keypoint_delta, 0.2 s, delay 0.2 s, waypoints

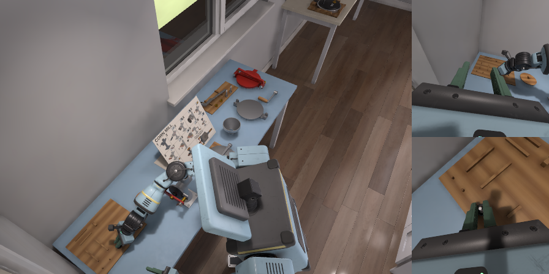R -469 1510 470, -54 79 -29, -46 1 89, 13. L -253 1252 261, -91 24 34, 37 11 92, 46. Base. Camera 1561, -1 80 60, 100 1 0

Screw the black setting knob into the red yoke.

R500498499494500513506500491 L499500501501500503500500503
